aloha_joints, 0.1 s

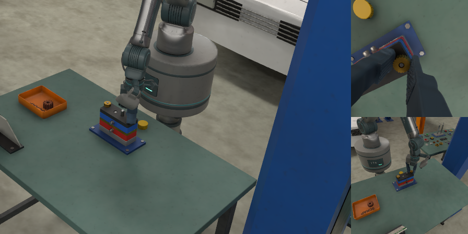R joints -35 35 111 0 34 68, 451 293 122, 0 0 -100, 56 83 0, 24. Torso joints 244. Base. Camera 1369 1477 1170, -57 -60 -56, -77 62 12
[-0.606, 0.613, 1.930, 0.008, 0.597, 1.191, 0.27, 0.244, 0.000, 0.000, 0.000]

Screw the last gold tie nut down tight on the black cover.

[-0.597, 0.617, 1.928, -0.005, 0.598, 1.714, 0.00, 0.244, 0.000, 0.000, 0.000]
